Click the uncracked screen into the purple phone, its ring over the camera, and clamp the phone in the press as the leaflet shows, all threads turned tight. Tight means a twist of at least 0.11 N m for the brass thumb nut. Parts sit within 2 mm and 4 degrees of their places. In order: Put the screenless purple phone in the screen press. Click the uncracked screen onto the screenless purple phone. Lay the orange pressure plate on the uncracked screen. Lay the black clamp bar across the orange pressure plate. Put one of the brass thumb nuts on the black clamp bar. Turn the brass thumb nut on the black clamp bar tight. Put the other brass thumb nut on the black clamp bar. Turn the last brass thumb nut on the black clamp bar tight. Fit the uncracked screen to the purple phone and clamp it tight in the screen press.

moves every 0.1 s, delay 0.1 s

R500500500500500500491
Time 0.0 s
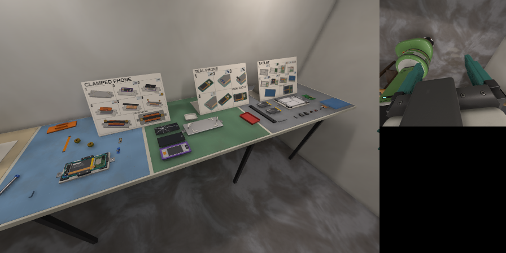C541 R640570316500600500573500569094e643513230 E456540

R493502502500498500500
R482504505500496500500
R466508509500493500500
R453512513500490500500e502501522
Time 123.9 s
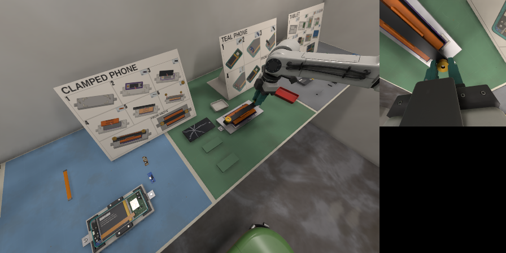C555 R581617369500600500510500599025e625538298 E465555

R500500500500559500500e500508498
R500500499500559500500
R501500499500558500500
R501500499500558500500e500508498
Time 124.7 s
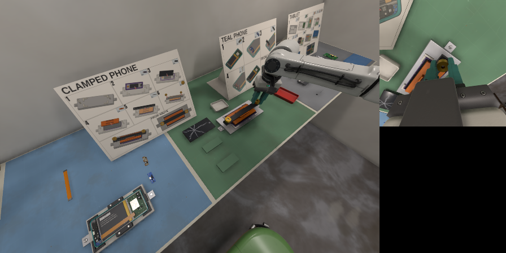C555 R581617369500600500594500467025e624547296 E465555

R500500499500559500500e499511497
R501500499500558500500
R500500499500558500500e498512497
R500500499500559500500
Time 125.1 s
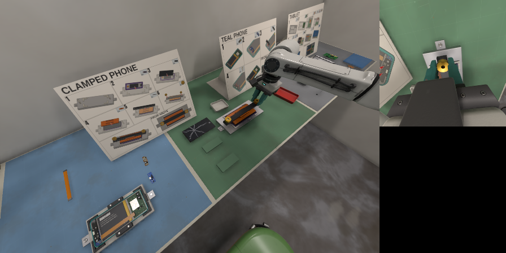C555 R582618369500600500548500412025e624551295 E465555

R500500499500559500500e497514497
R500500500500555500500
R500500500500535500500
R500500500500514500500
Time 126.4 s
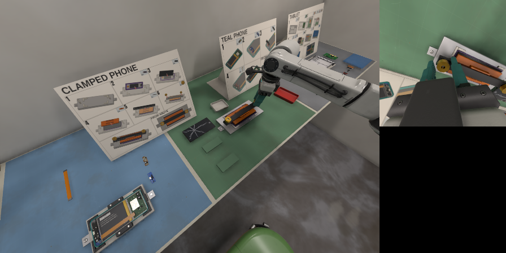C555 R582618369500600499466500406037e622558294 E465555

R500499499500477500500e503490502
R501499500500455500500
R500500500500444500500e503487503
R500500500500442500500
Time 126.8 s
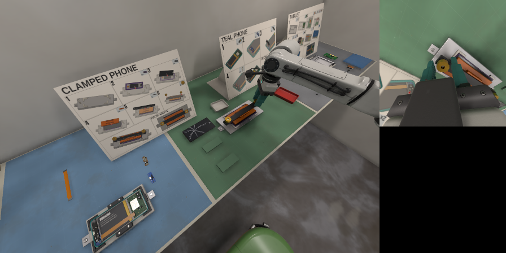C555 R582618369500600500498500400037e623555294 E465555

R500499500500442500500e503486502
R500499500500442500500
R500499500500442500500e502486503
R500500500500442500500
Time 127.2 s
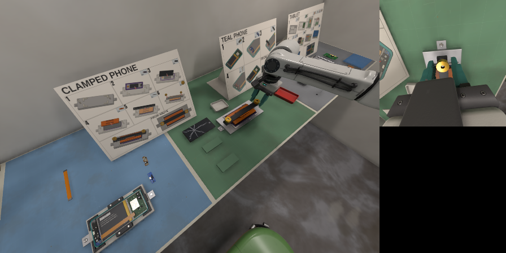C555 R582618369501600500573500431037e624550295 E465555

R500500500500441500500e502487502
R500500500500441500500
R500499500500442500500
R499499500500442500500e500489503
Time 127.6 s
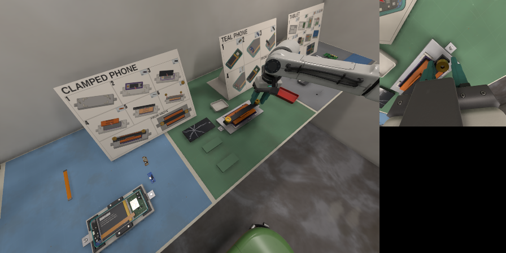C555 R582618369500600500600499509037e625544296 E465555

R500500499500442500500
R500499500500442500500
R500500500500442500500e500491502
R500500500500441500500
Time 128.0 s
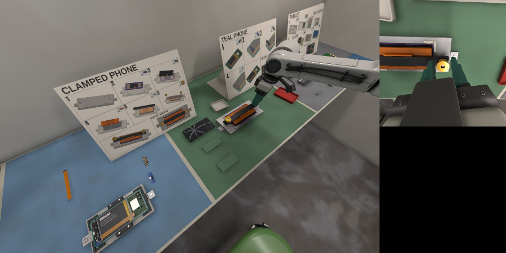C555 R582618369500600500560500580037e625541297 E465555

R500499500500441500500
R500499499500442500500e499492503
R500500500500442500500
R500500500500442500500e499493502
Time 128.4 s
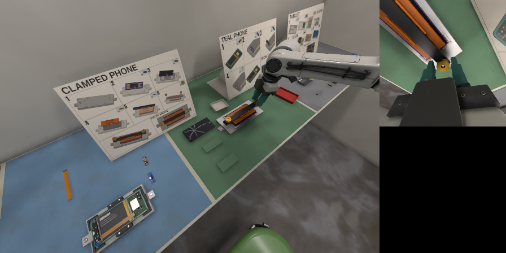C555 R582618369499600500480500598037e625537298 E465555

R500499500500442500500
R500499500501442500500e500492501
R500500500501442500500
R500500500500441500500
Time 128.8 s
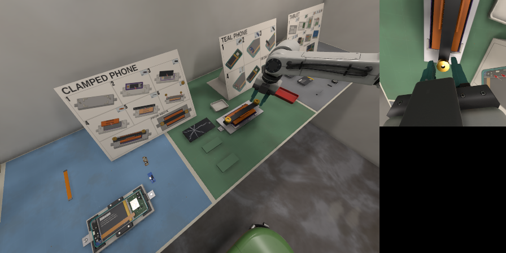C555 R582618369500600500414500551037e624535299 E465555

R500499500500441500500e499494502
R500499500500446500463
R500499499500465500500
hold
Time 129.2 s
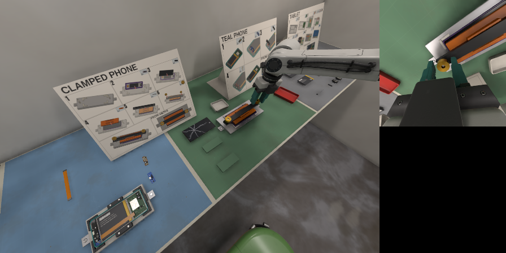C555 R582617370500600500404500471037e624532299 E465555

hold
R500500500500500500500
hold
R500500500500504500500
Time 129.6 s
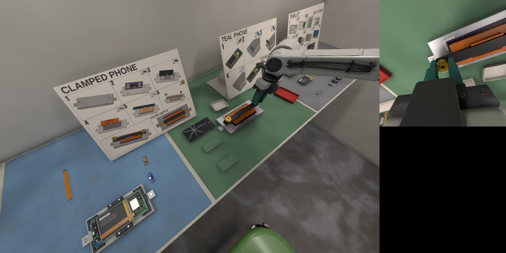C555 R582617369500600500408500460026e624532299 E465555

R500500500500523500500e500500500
R500500500500544500500
R500500500500556500500e501505498
R500500500500558500500
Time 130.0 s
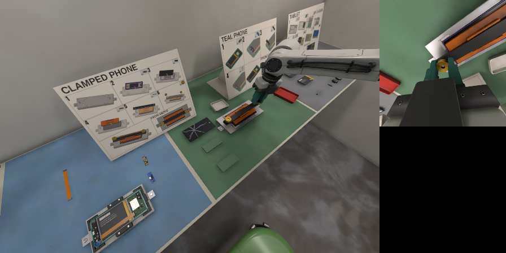C555 R581617369500600500400500490025e624533299 E465555

R500500500500558500500e501505498
R500500500500558500500
R501500500500558500500e500504500
R501500500500558500500
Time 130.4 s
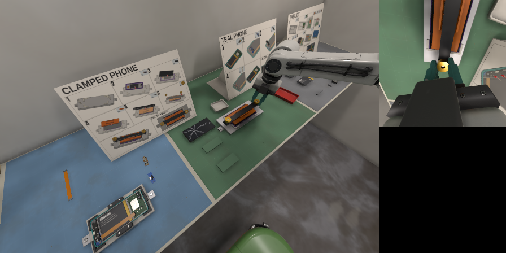C555 R581618369500600500426500568025e624536298 E465555

R501500500500558500500
R501500500500558500500e500507499
R501500500500558500500
R501500500500558500500e501508497
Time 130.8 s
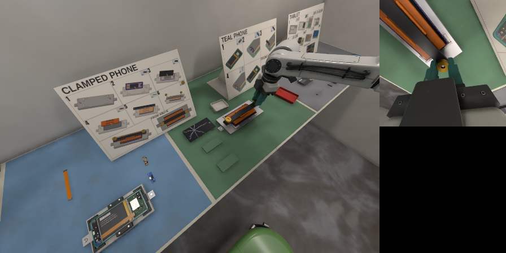C555 R581618369500600500501500600025e625538298 E465555

R501500499500559500500e500507499
R501500499500559500500
R501500499500558500500
R501500499500558500500e500509498
